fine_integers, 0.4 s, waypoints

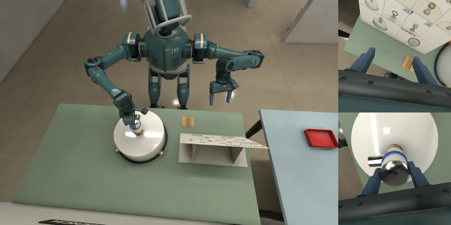R 539 -138 992, 0 0 -100, 99 17 0, 58. L 410 321 1028, 39 9 -92, 26 -97 2, 83. Base. Camera 881 102 1736, -48 -6 -87, -7 100 -3
53946,-13793,99233,20197,24015,-43,5769,40988,32136,102811,-30123,-4036,-6314,8321,0,0,0

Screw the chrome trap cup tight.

53747,-13807,99233,28685,12745,92,4806,41005,32124,102865,-30137,-3886,-6319,8322,6,-30,2
